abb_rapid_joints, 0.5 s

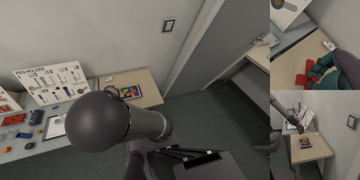R joints -90 33 -52 129 -53 -7 89, 382 261 72, 1 1 -100, 96 28 1, 5, tips 15 37 124, 24 57 125, 6 58 125, -10 40 60, -21 40 54. Torso joints 643. Camera 7 140 713, 51 -11 -85, -22 -98 0
MoveAbsJ [-90.3,32.5,-52.3,129.1,-52.8,-6.5,88.5], vmax, fine, tool0;
g_MoveTo 5.2;
Set_thumb [15.3,36.9,124.2];
Set_index [24.2,56.6,125.4];
Set_middle [5.9,57.5,125.4];
Set_ring [-9.6,39.8,60.4];
Set_little [-20.7,40.0,54.4];
Set_torso [643.1];

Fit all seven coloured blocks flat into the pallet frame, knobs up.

MoveAbsJ [-89.9,30.2,-44.5,123.4,-33.9,31.6,109.3], vmax, fine, tool0;
g_MoveTo 0.0;
Set_thumb [16.2,48.7,120.4];
Set_index [22.8,50.9,123.5];
Set_middle [6.0,51.2,122.7];
Set_ring [-10.0,41.1,56.8];
Set_little [-20.8,40.0,52.1];
